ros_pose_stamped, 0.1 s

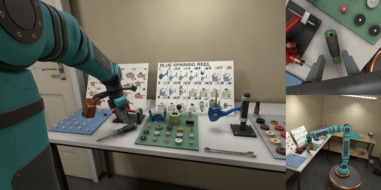R 640 119 62, 11 -10 -99, -67 -74 0, 42. Base. Camera -18 -216 430, 89 31 -33, 31 -95 -7
pose: {position: {x: 0.6399, y: 0.1194, z: 0.0625}, orientation: {x: 0.930, y: -0.360, z: 0.071, w: 0.029}}
gripper: {position: 0.0418}
base: {forward: 0.0000, left: 0.0000, turn_left: 0.000}

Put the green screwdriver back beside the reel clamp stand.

pose: {position: {x: 0.5924, y: 0.1609, z: 0.0579}, orientation: {x: 0.922, y: -0.357, z: 0.138, w: 0.053}}
gripper: {position: 0.0268}
